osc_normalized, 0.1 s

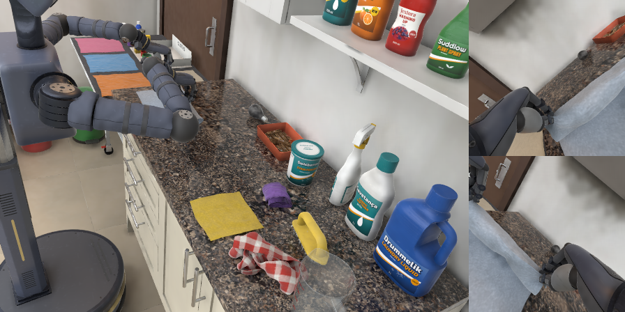R 554 -24 842, 30 5 -95, 94 14 31, 0, tips 15 39 125, 22 51 126, 2 47 124, -12 47 121, -27 48 109. L 592 245 841, 29 -7 -95, -93 22 -30, 0, tips 16 -44 125, 22 -55 127, 2 -49 125, -13 -47 122, -28 -49 109. Base. Camera -82 -1224 1509, 50 66 -56, 84 -53 12

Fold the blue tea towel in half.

[-0.028, 0.002, -0.017, 0.000, 0.000, 0.000, 1.00, 0.000, 0.000, 0.000, 0.000, 0.000, 0.000, 0.000, 0.000, 0.000, 0.000, 0.000, 0.000, 0.000, 0.000, 0.000, -0.026, 0.004, -0.015, -0.001, -0.003, -0.006, 1.00, 0.000, 0.000, 0.000, 0.000, 0.000, 0.000, 0.000, 0.000, 0.000, 0.000, 0.000, 0.000, 0.000, 0.000, 0.000, 0.000, 0.000, 0.000]
